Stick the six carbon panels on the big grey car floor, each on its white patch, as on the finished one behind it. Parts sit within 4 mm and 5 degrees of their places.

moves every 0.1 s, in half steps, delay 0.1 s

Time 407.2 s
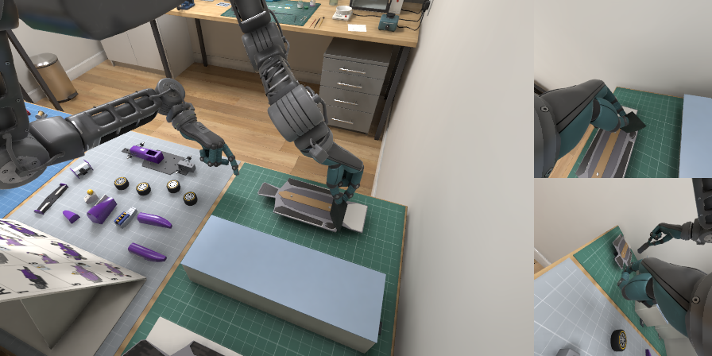C548 R460640384501589455593483467000t533578595i529610621m506540564r490538558e386581339 L535621343497596473408487463000t515453623i516441624m506456566r490458559e496581436

R560502474511500495500 L524500510492472517500e509494492
R570502471512500492500 L523502513495472518500e521490495
R577502467513500491500 L523504513495470518500e517492493
R577502467514500493500 L522508511494470519500e513492494
R575502468514498493500 L521512512494470519500e515492497
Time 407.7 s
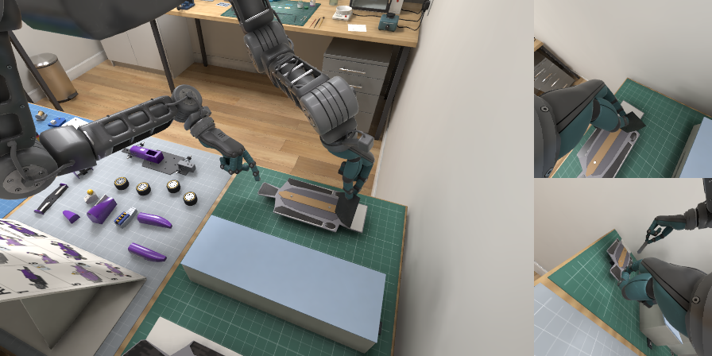C548 R476641377505593463592481465000t533578595i529610621m506540564r490538558e391583335 L540622346489593466425469441000t515453623i516441624m506456566r490458559e498580434

R576502470515498490500 L522512514492470517500e512494497
R577502467515500490500 L521516512494470519500e512494499
R574502466514500493500 L518516512494470519500e517492500
R577502467514500493500 L522514514495470518500e522490504
R575502468514500493500 L522514514495472518500e523490506
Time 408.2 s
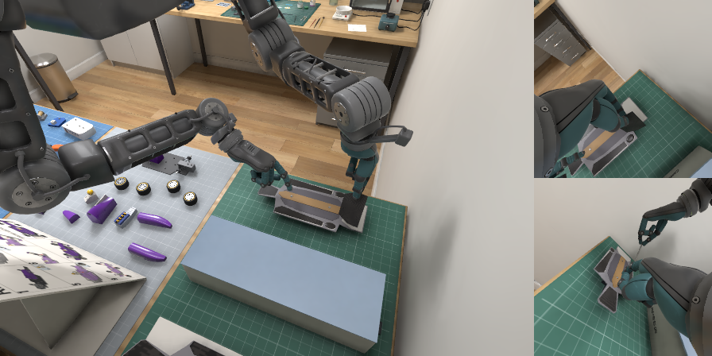C548 R497642369512596476591479463000t533578595i529610621m506540564r490538558e400585329 L545625349484588456452454426000t515453623i516441624m506456566r490458559e501578433

R575502468513500491500 L518512512494476516500e523490509
R572502467513498491500 L513510508495480513500e521490510
R566502472512498492500 L506506505497488507500e513494505
R552502477508500494500 L504502502
R528502488505500497500
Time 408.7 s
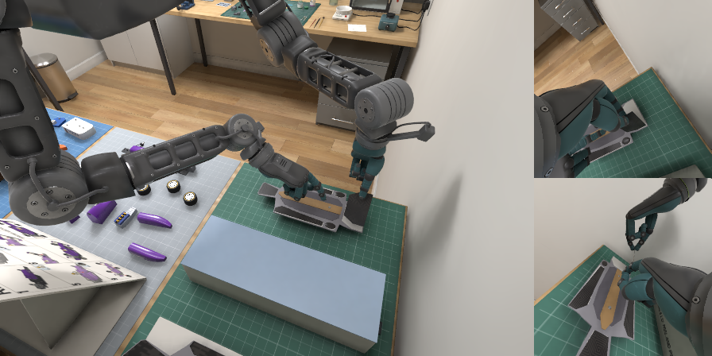C548 R517643361519597488589477461000t533578595i529610621m506540564r490538558e410586325 L550628352483584449474446420000t515453623i516441624m506456566r490458559e507576435

hold
R500500500502500499500 Lt500497499
hold
L499500498
L498504494i500502500
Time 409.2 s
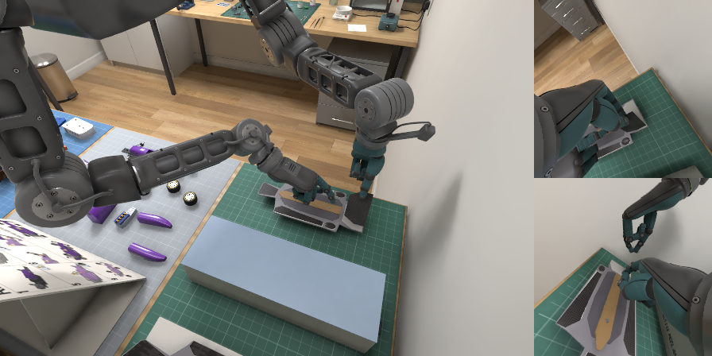C548 R520643360521597491589477461000t533578595i529610621m506540564r490538558e412586324 L550628352483584449474446420000t515453623i516441624m506456566r490458559e507576435

L499506491
L500508493t500498500
L500508500
L501510504
L503510508498500501500
